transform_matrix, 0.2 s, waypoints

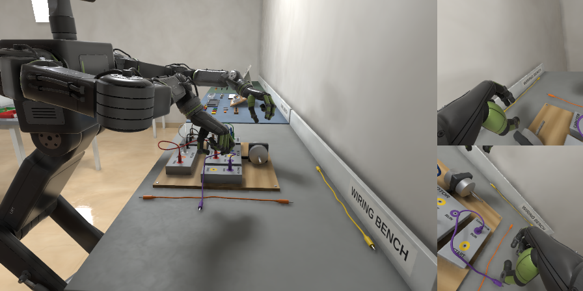R 459 -67 116, -1 -12 -99, 100 0 -1, 17, tips 17 25 107, 17 70 107, 6 44 74, -10 40 66, -22 39 59. L 614 174 178, 14 -51 -85, -79 45 -41, 31, tips 15 -24 124, 24 -70 125, 6 -70 125, -10 -40 66, -21 -40 59. Base. Camera 518 -798 407, -6 94 -33, 100 6 0
right matrix: -0.002 1.000 -0.009 0.459 0.993 0.001 -0.119 -0.067 -0.119 -0.009 -0.993 0.116; gripper: 0.017; thumb: 0.017 0.025 0.107; index: 0.017 0.070 0.107; middle: 0.006 0.044 0.074; ring: -0.010 0.040 0.066; little: -0.022 0.039 0.059
left matrix: -0.592 -0.793 0.143 0.614 -0.732 0.454 -0.508 0.174 0.338 -0.405 -0.850 0.178; gripper: 0.031; thumb: 0.015 -0.024 0.124; index: 0.024 -0.070 0.125; middle: 0.006 -0.070 0.125; ring: -0.010 -0.040 0.066; little: -0.021 -0.040 0.059
base: 0.000 0.000 0.000

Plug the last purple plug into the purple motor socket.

right matrix: -0.002 1.000 -0.011 0.442 0.993 0.000 -0.120 -0.109 -0.120 -0.011 -0.993 0.096; gripper: 0.013; thumb: 0.017 0.027 0.107; index: 0.017 0.065 0.108; middle: 0.006 0.044 0.075; ring: -0.010 0.040 0.067; little: -0.021 0.039 0.059
left matrix: -0.431 -0.897 0.102 0.586 -0.764 0.302 -0.571 0.134 0.481 -0.323 -0.815 0.202; gripper: 0.018; thumb: 0.015 -0.036 0.122; index: 0.023 -0.063 0.125; middle: 0.006 -0.063 0.124; little: -0.022 -0.040 0.058
